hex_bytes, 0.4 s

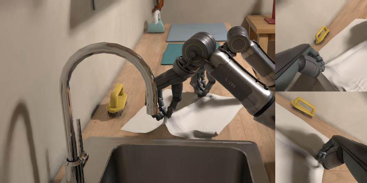R 227 511 1314, -2 100 1, -87 -2 49, 0, tips 19 52 145, 25 64 148, 5 66 148, -15 64 145, -33 67 130. L 69 456 1019, 0 100 0, 82 0 -58, 0, tips 19 -52 146, 25 -67 148, 5 -69 148, -15 -65 145, -33 -67 130. Camera 527, -2 35 94, 100 4 0

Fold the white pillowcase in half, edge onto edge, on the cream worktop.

7FF8057A77EE803800FF48008008008008008008008008008007E88007FF7F48007FF800800800800800FFF800800800800800800800800800800800800800800800
